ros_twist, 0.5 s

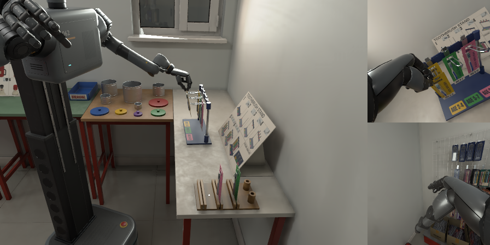R 393 -375 672, 75 11 -65, 45 -80 39, 96, tips 17 -13 122, 29 106 123, 6 107 125, -18 107 121. L 382 550 240, 34 -3 -94, -88 -37 -30, 0, tips 16 -41 123, 24 -54 124, 6 -54 124, -13 -42 57. Base. Camera 828 -818 772, -28 84 -47, 94 33 3

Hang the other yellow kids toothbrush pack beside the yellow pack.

right_twist: {linear: {x: 0.000, y: 0.000, z: 0.000}, angular: {x: 0.00, y: 0.00, z: 0.00}}
right_gripper: {position: 0.096}
right_thumb: {thumb_x: 0.000, thumb_y: 0.000, thumb_z: 0.000}
right_index: {index_x: 0.000, index_y: 0.000, index_z: 0.000}
right_middle: {middle_x: 0.000, middle_y: 0.000, middle_z: 0.000}
right_ring: {ring_x: 0.000, ring_y: 0.000, ring_z: 0.000}
left_twist: {linear: {x: 0.024, y: 0.011, z: -0.006}, angular: {x: 0.00, y: 0.00, z: 0.00}}
left_gripper: {position: 0.000}
left_thumb: {thumb_x: 0.002, thumb_y: -0.001, thumb_z: 0.000}
left_index: {index_x: 0.000, index_y: 0.002, index_z: -0.002}
left_middle: {middle_x: 0.000, middle_y: 0.000, middle_z: 0.000}
left_ring: {ring_x: 0.000, ring_y: -0.003, ring_z: -0.003}
cmd_vel: {linear: {x: 0.000, y: 0.000}, angular: {z: 0.000}}
